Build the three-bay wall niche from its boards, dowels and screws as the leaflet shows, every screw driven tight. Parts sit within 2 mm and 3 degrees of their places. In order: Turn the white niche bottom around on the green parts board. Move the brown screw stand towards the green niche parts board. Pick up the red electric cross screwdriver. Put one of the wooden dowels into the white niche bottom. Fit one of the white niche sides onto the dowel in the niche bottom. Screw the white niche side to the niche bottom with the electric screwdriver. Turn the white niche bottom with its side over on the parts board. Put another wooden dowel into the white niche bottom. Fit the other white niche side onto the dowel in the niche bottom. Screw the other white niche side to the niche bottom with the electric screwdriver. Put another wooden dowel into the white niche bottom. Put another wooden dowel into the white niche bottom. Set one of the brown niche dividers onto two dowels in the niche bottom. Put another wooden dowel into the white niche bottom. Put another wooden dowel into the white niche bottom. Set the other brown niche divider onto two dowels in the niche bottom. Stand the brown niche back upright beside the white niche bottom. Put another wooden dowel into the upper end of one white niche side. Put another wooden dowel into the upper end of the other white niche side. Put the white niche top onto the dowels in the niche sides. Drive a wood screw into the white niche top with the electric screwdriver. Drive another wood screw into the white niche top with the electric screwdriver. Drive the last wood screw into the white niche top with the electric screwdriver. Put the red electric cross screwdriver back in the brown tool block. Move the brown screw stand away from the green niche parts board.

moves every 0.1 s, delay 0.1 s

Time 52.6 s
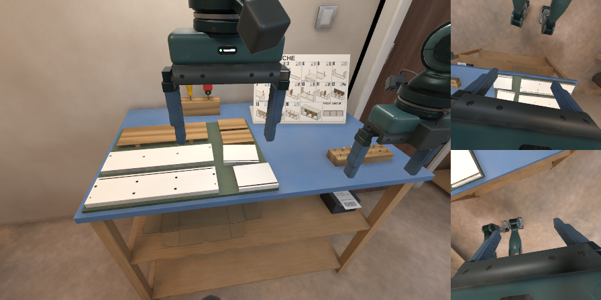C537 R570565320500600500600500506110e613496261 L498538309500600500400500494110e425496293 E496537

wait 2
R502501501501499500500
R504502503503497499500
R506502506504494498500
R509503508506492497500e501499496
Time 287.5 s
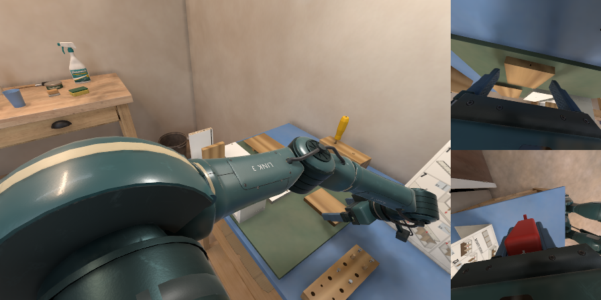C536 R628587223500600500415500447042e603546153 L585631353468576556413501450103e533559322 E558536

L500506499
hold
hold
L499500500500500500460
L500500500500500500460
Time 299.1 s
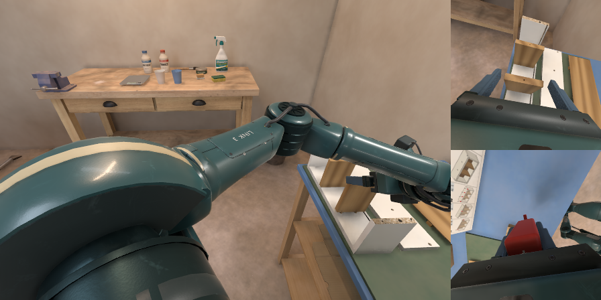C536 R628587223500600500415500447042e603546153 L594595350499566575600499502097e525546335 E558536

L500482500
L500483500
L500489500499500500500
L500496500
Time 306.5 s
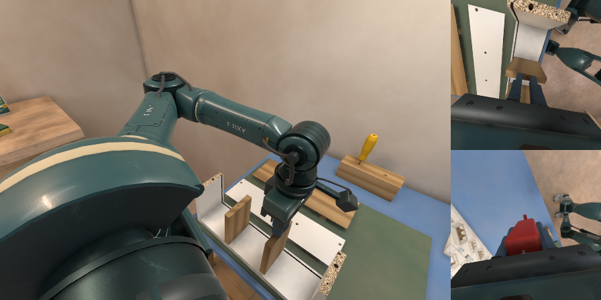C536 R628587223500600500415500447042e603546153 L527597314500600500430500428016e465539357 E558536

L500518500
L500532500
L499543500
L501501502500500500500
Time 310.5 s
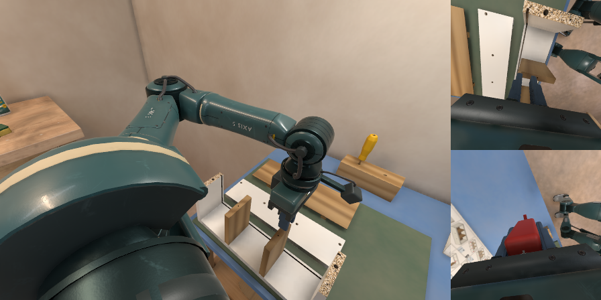C536 R628587223500600500415500447042e603546153 L531595318502600500430501428016e466541357 E558536

L500484500
hold
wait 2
B500499501
B500496504
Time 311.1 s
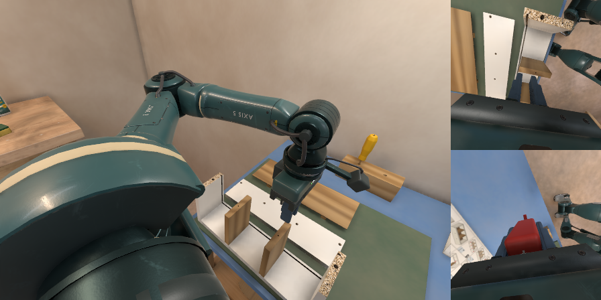C536 R628587223500600500415500447042e603546153 L531589318502600500430501428016e466539357 E558536

B500492509
B500487514
B500483518
B500479521
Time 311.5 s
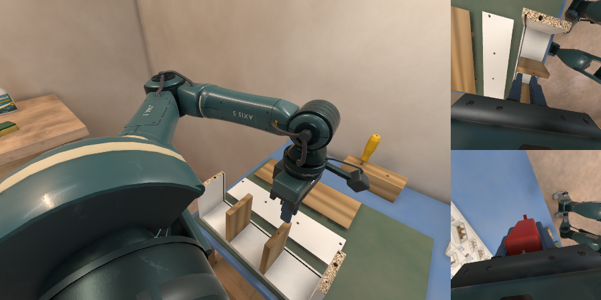C536 R628587223500600500415500447042e604546153 L531589318502600500430501428016e466539356 E558536

B501475525
B501472529
R500499500 B501470532
B501468534
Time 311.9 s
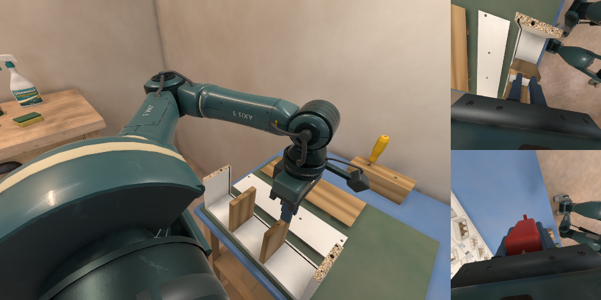C536 R628587223500600500415500447042e603546153 L531589318502600500430501428016e466539357 E558536

B501465537
B501463539
B501462539
B502462539
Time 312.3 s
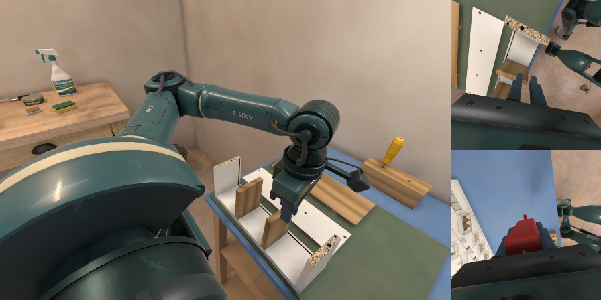C536 R628587223500600500415500447042e603546153 L531589318502600500430501428016e466539357 E558536

B502462540
L500500500 B501463540
B501464538
B501465536
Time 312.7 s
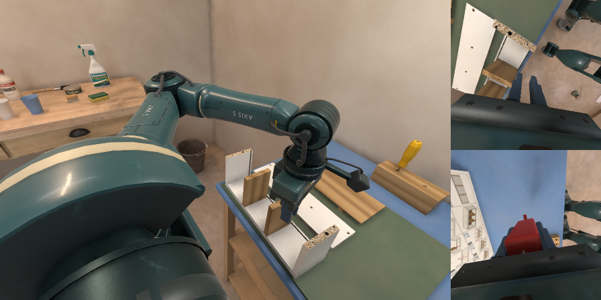C536 R628587223500600500415500447042e605546153 L531589318502600500430501428016e466539355 E558536

B501467534
B501470532
B501473529
B501476525
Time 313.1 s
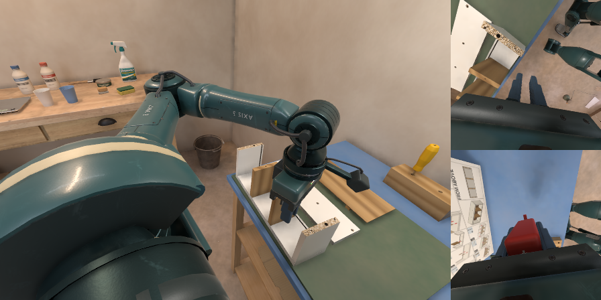C536 R628587223500600500415500447042e603546153 L531589318502600500430501428016e466539358 E558536

B500479521
B500483517
B500488513
B500492509
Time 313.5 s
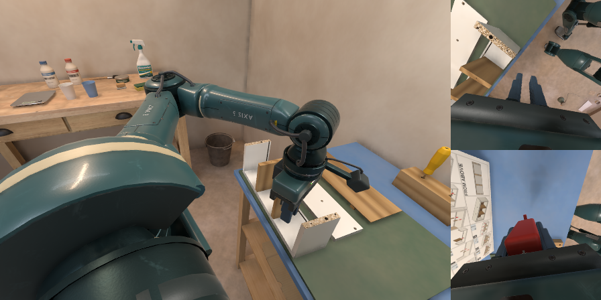C536 R628587223500600500415500447042e603546153 L531589318502600500430501428016e466539358 E558536

hold
hold
hold
hold
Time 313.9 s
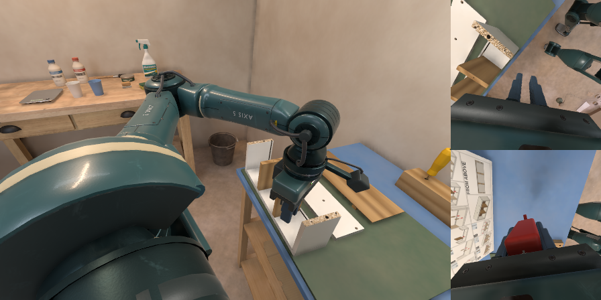C536 R628587223500600500415500447042e603546153 L531589318502600500430501428016e466539357 E558536

hold
L506492508500500500540
L513486518500499500540
L522489530500494499540
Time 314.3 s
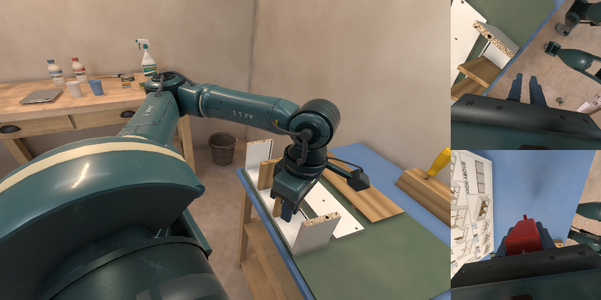C536 R628587223500600500415500447042e603546153 L532588319502600500430501428018e467539357 E558536

L530497540500487498533
L533505545500480497500
L534510546501475496500
L534514546501472496500
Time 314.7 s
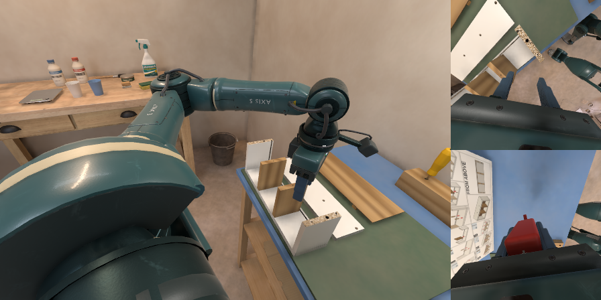C536 R628587223500600500415500447042e603546153 L544586335504600500444502417054e470539358 E558536

L534517545500471495500e518503500
L533521544500471495500
L532523543500471494500
L531528541499472494500
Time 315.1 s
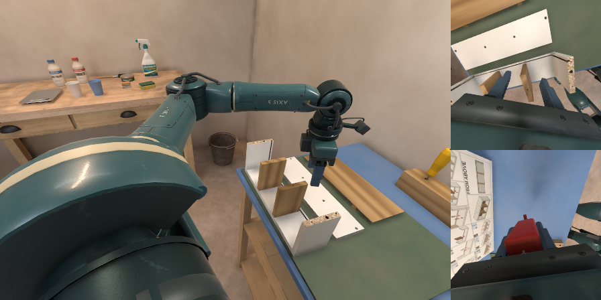C536 R628587223500600500415500447042e603546153 L560595356510599503488504401060e481542357 E558536

L530532539499473494500
L526537535499478495500
L521541529499483496500
L514540519500490498500
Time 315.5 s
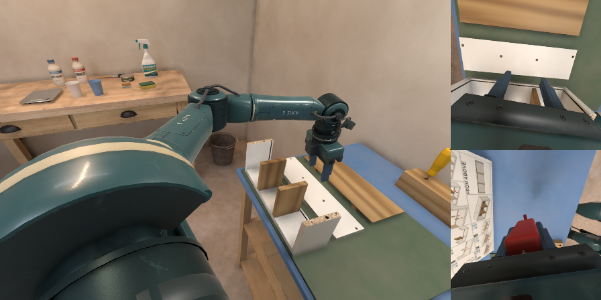C536 R628587223500600500415500447042e603546153 L572609372515599504524500403060e492549354 E558536

L508534510
L503520504
hold
hold
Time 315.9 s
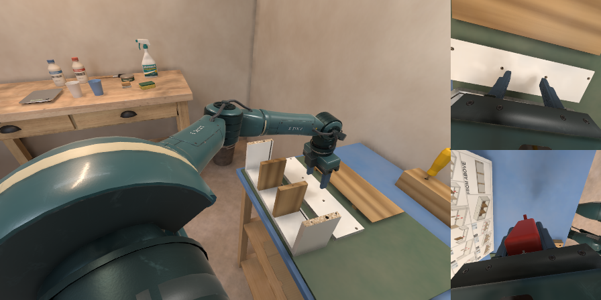C536 R628587223500600500415500447042e603546153 L575620376516599505530500404060e495553352 E558536

L500500500
L500501500
L501508500
L501515501500499499500
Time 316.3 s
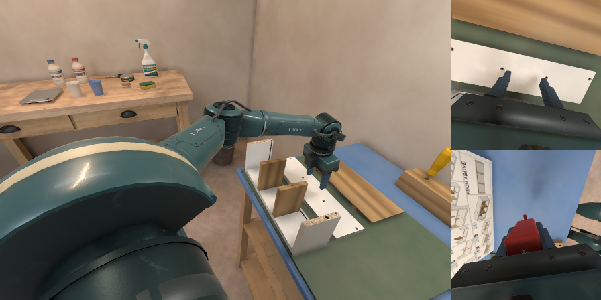C536 R628587223500600500415500447042e603546153 L575621376516599506530500404060e495553352 E558536

L501519501
L501518501
L500515500
L499510500
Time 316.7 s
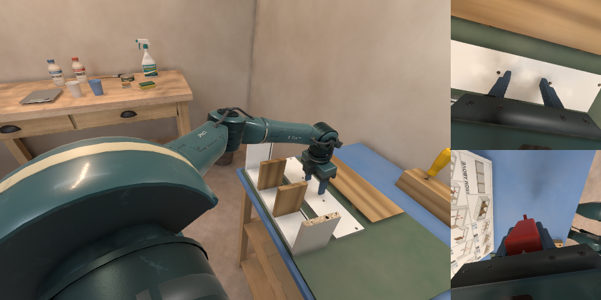C536 R628587223500600500415500447042e603546153 L576629377517598506531500405060e497557351 E558536

L494506498
L490504497
L491504498
hold
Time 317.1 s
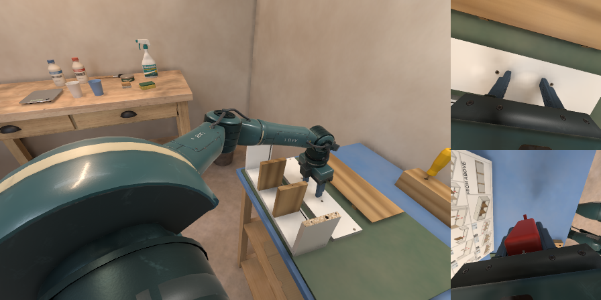C536 R628587223500600500415500447042e603546153 L574630376518598505531500405060e495558352 E558536

hold
L498493500499498500494
L499480500497495498500
L506462501494487493500
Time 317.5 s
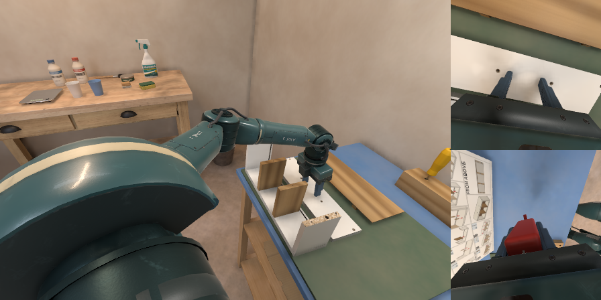C536 R628587223500600500415500447042e603546153 L573628376518598504533498405054e493557352 E558536

L511452501491479488500
L515451503490474486500
L518456504489473485500
L520465505488473485500e491491502
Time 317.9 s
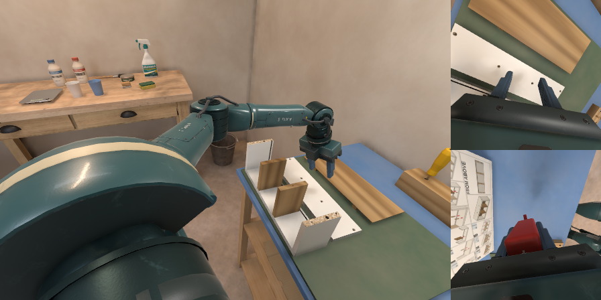C536 R628587223500600500415500447042e603546153 L578609376534594500559479422054e488552355 E558536

L519475506488472485500
L520487506488472484500
L520497506488473484500
L519509507488473485500
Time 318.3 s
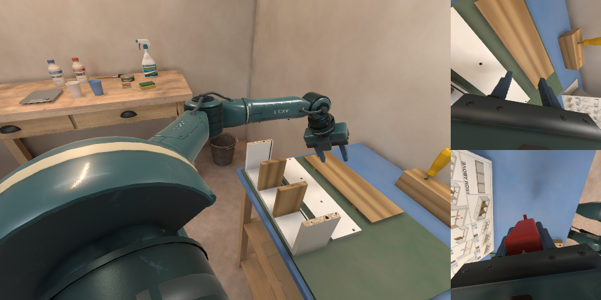C536 R628587223500600500415500447042e603546153 L587600379555584502576451457054e485550356 E558536

L518518508488472485500
L517529507489472484500
L515535506489473485500
L510533505491477487500
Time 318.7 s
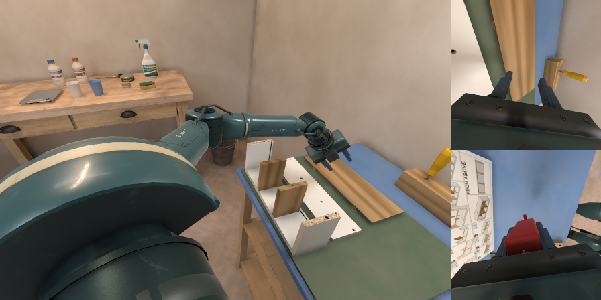C536 R628587223500600500415500447042e603546153 L595609382569571514572430499054e485557354 E558536

L506526504493483490500
L502515501496491495500
L501505500
hold
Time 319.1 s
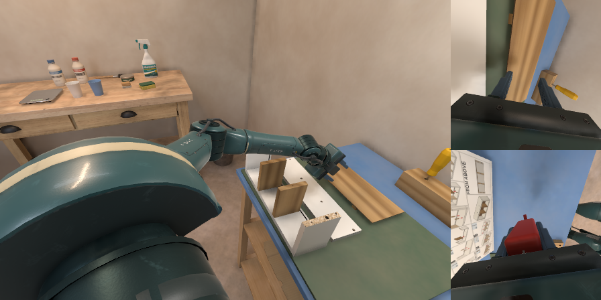C536 R628587223500600500415500447042e603546153 L597618383573564523561423520054e486564352 E558536

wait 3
L499500501
hold
L499500501
hold
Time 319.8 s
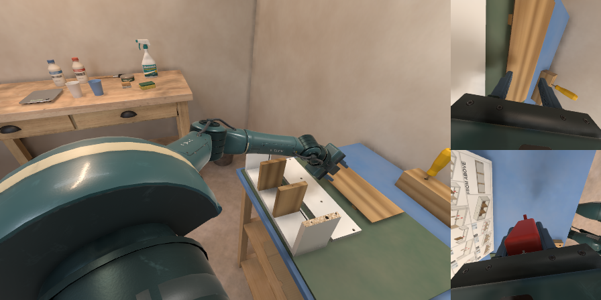C536 R628587223500600500415500447042e603546153 L597618383573564523561423519054e486564352 E558536

hold
L501507499
L503514499
L504518498
L503517498
